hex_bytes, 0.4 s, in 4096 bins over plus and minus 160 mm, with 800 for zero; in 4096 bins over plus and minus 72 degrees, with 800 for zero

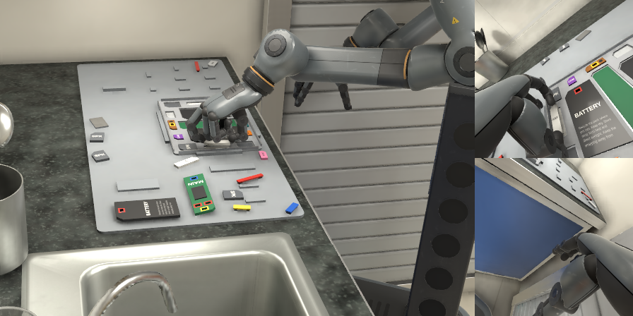R 244 779 1733, 0 100 0, -99 0 16, 96, tips 17 -13 122, 29 106 123, 6 107 125, -18 107 121. L -4 708 1358, -6 100 0, 94 6 35, 27, tips 17 -17 108, 27 -75 109, 6 -45 64, -14 -43 57. Camera 1546, 2 48 88, 100 -5 0

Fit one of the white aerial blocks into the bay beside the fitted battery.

80080080080080080000080080080080080080080080080080080080080E80F8508127E47F4E15800800800800800800800800800800800800
